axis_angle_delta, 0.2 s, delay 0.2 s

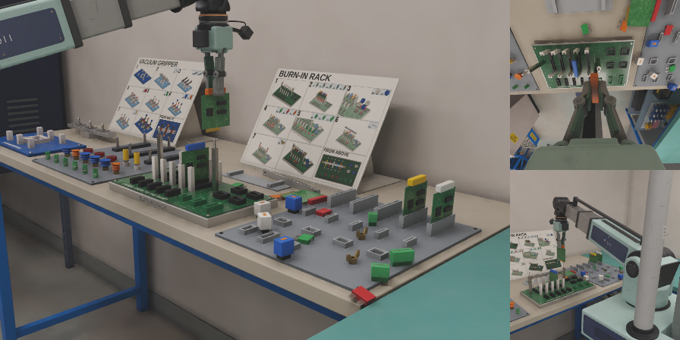R 671 -85 247, 0 -1 -100, 0 -100 1, 11. Base. Camera -149 -1077 390, 67 70 -25, 73 -69 0

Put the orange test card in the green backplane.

position: -1.3 2.5 -6.7; rotation: 0.00 0.02 1.00 0.5; gripper: 0.0
base: 0.0 0.0 0.0
